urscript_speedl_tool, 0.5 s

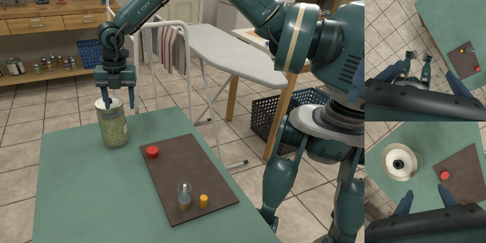R -188 395 638, -2 100 1, 99 2 10, 63. L 346 196 333, 0 100 0, -92 0 40, 110. Base. Camera 598, 1 58 81, 100 -1 0

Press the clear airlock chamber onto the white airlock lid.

speedl(in_tool([-0.225, 0.154, 0.039, -0.01, -0.01, -1.09]), a=5) # right
rq_move(126) # right
speedl(in_tool([0.000, 0.000, 0.000, 0.00, 0.00, 0.00]), a=5) # left
rq_move(0) # left
set_base([0.000, 0.000, 0.000])
